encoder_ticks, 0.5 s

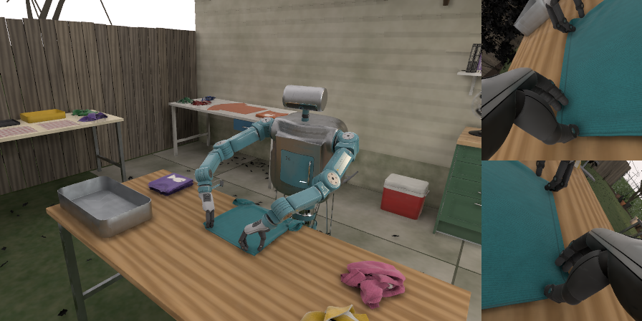R joints 79 24 -74 55 86 -51 -27, 665 -136 816, 0 0 -100, 64 77 0, 36, tips 15 21 124, 21 72 126, 4 72 125. L joints 77 9 -45 31 74 -64 -55, 683 128 816, 1 0 -100, -50 87 -1, 36, tips 15 -21 124, 21 -73 125, 4 -73 125. Torso joints 245. Base. Camera 1543 756 1576, -73 -59 -34, -64 77 2
2949,2319,1208,2671,3029,1473,1737,36,15,21,124,21,72,126,4,72,125,2920,2154,1532,2400,2888,1321,1425,36,15,-21,124,21,-73,125,4,-73,125,245,0,0,2048

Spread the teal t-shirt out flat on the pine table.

2948,2318,1208,2668,3030,1474,1735,19,16,34,122,21,63,124,4,69,125,2921,2152,1531,2395,2887,1320,1424,19,16,-35,122,21,-64,123,4,-68,124,245,0,0,2048
